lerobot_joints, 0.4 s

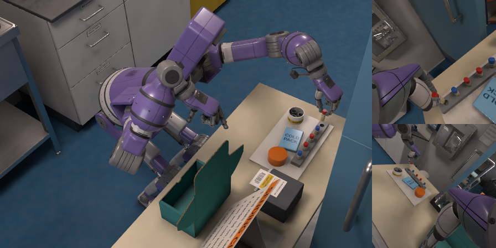R joints 165 53 -53 106 104 -112 40, 449 -204 210, 0 0 -100, 94 34 0, 72, tips 15 -12 123, 16 106 124, 6 44 74, -10 40 66. L joints 150 33 -69 77 72 -91 36, 693 154 96, 0 0 -100, -100 9 0, 2, tips 15 -35 124, 16 -59 125, 7 -44 67, -10 -41 59. Torso joints 108. Base. Camera 1036 -1003 1275, -44 52 -73, 80 60 -6
{"right_j1.pos": 164.7, "right_j2.pos": 53.4, "right_j3.pos": -53.1, "right_j4.pos": 105.8, "right_j5.pos": 103.7, "right_j6.pos": -112.5, "right_j7.pos": 40.2, "right_grip.pos": 75, "right_thumb_x.pos": 15.1, "right_thumb_y.pos": -12.2, "right_thumb_z.pos": 123.0, "right_index_x.pos": 15.6, "right_index_y.pos": 105.5, "right_index_z.pos": 123.8, "right_middle_x.pos": 5.9, "right_middle_y.pos": 43.9, "right_middle_z.pos": 73.9, "right_ring_x.pos": -10.2, "right_ring_y.pos": 39.8, "right_ring_z.pos": 66.5, "left_j1.pos": 149.5, "left_j2.pos": 33.4, "left_j3.pos": -69.4, "left_j4.pos": 77.4, "left_j5.pos": 72.3, "left_j6.pos": -91.3, "left_j7.pos": 36.1, "left_grip.pos": 2, "left_thumb_x.pos": 15.2, "left_thumb_y.pos": -34.6, "left_thumb_z.pos": 123.8, "left_index_x.pos": 15.8, "left_index_y.pos": -59.0, "left_index_z.pos": 124.7, "left_middle_x.pos": 6.5, "left_middle_y.pos": -44.2, "left_middle_z.pos": 67.1, "left_ring_x.pos": -10.0, "left_ring_y.pos": -40.6, "left_ring_z.pos": 58.9, "t1.pos": 107.7, "forward.pos": 0.0, "left.pos": 0.0, "turn_left.pos": 0.0}

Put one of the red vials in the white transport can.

{"right_j1.pos": 164.5, "right_j2.pos": 53.6, "right_j3.pos": -53.1, "right_j4.pos": 106.1, "right_j5.pos": 103.7, "right_j6.pos": -112.3, "right_j7.pos": 40.2, "right_grip.pos": 75, "right_thumb_x.pos": 14.9, "right_thumb_y.pos": -12.0, "right_thumb_z.pos": 123.1, "right_index_x.pos": 15.8, "right_index_y.pos": 105.6, "right_index_z.pos": 124.2, "right_middle_x.pos": 6.0, "right_middle_y.pos": 43.9, "right_middle_z.pos": 73.8, "right_ring_x.pos": -10.2, "right_ring_y.pos": 39.8, "right_ring_z.pos": 66.4, "left_j1.pos": 151.8, "left_j2.pos": 38.7, "left_j3.pos": -66.8, "left_j4.pos": 91.3, "left_j5.pos": 76.3, "left_j6.pos": -98.2, "left_j7.pos": 44.3, "left_grip.pos": 0, "left_thumb_x.pos": 16.2, "left_thumb_y.pos": -47.6, "left_thumb_z.pos": 119.7, "left_index_x.pos": 17.7, "left_index_y.pos": -47.2, "left_index_z.pos": 120.4, "left_middle_x.pos": 6.5, "left_middle_y.pos": -44.3, "left_middle_z.pos": 63.1, "left_ring_x.pos": -10.0, "left_ring_y.pos": -42.2, "left_ring_z.pos": 56.0, "t1.pos": 109.0, "forward.pos": -0.2, "left.pos": 0.0, "turn_left.pos": 0.0}
